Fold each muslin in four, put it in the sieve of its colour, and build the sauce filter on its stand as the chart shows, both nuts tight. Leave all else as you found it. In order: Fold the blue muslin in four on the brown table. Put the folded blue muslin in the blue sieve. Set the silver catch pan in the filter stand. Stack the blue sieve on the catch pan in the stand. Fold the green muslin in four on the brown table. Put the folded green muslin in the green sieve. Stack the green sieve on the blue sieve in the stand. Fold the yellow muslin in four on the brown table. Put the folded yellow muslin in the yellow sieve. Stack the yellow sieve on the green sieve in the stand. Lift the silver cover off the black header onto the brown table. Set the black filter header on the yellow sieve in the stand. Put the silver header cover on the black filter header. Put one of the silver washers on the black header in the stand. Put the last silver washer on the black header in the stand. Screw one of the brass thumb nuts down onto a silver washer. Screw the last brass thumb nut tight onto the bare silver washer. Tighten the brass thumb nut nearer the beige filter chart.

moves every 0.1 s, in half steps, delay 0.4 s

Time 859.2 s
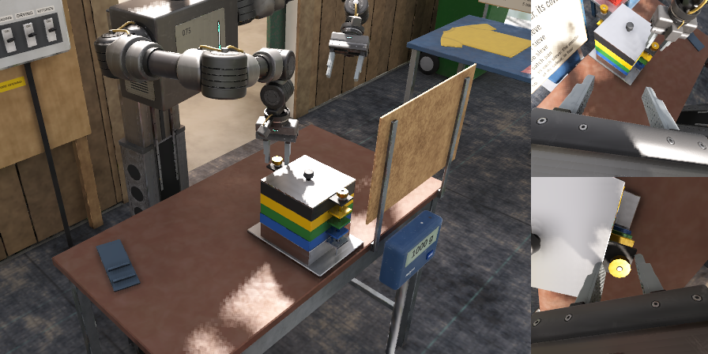C534 R508710581502600501403502522044e476622531 L555665626478571433405500532071e563619735

hold
hold
hold
hold
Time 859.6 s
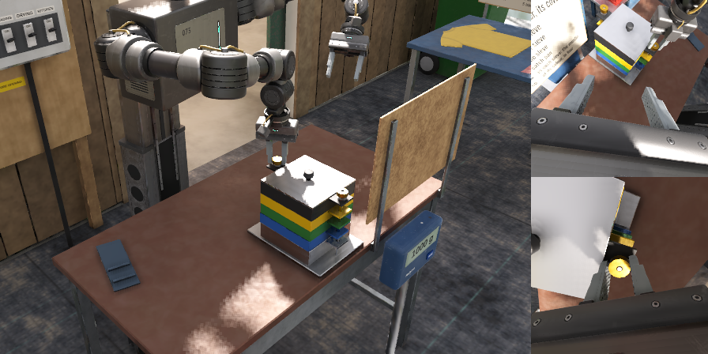C534 R508710581502600501403501522028e476623531 L555665626478571433405500532071e563619735

R500500500500504500500
R500500500500514500500
R500500500500528500500
R500500500503536501500
R500500500503538501500
R499500498500532500500
R499500498500522500500
R500500500500516500500
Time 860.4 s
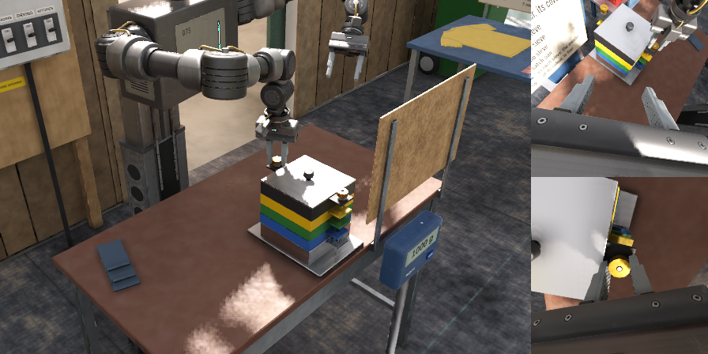C534 R507710581502600501405501532029e476623532 L555665626478571433405500532071e563619735

R500500500500514500500
R500500500500516500500
R500500500500522500500
R500500500500530500500
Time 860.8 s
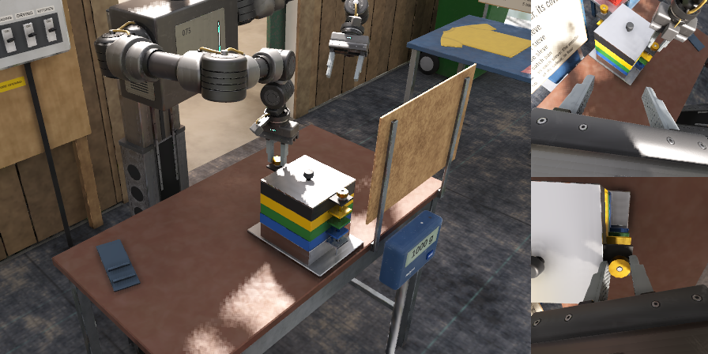C534 R507710581502600502413501549029e476624531 L555665626478571433405500532071e563619735

R500500500500534500500
R500500500500534500500
R500500500500534500500
R500500500500534500500
